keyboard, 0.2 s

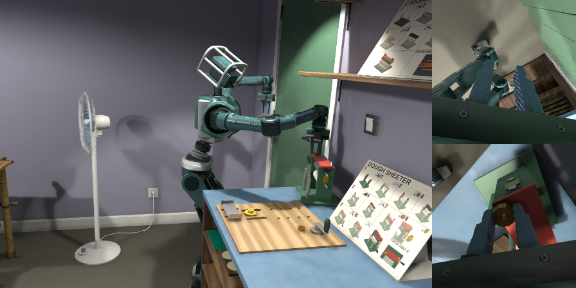R 517 423 1697, 0 100 0, 95 0 -32, 25. L 342 312 2330, -1 100 0, 82 1 -57, 27. Base. Camera 630, 1 23 97, 100 -4 0

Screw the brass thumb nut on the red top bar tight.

R> z11
